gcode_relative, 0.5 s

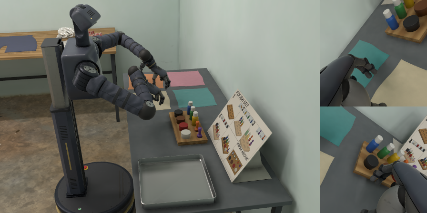R 415 -25 118, 0 0 -100, 98 -19 0, 60, tips 15 9 124, 23 84 126, 6 84 126, -10 40 66, -21 39 60. L 478 183 114, 0 0 -100, -92 40 0, 60, tips 15 -9 125, 24 -84 126, 6 -84 126, -10 -40 66, -22 -39 60. Base. Camera 270 -1703 1070, 9 86 -50, 99 -11 -1

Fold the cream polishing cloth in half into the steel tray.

T1 G91 G1 X0.3 Y0.6 Z-0.2 A0.0 B0.0 C0.0 S59.8
T2 G91 G1 X-0.5 Y1.1 Z-0.3 A0.0 B0.0 C0.5 S60.2
M100 (base) 0.0 0.0 13.9
